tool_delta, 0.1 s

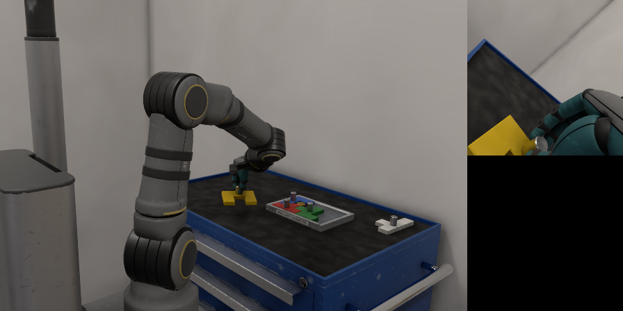R 24 361 1129, -10 95 29, -31 -30 90, 8, tips 13 28 104, 19 50 105, 6 48 105. Base. Camera 437, 1 24 97, 100 -3 0

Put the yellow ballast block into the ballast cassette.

R470499482503496515492t502517494i499493498m499493497 B500500500
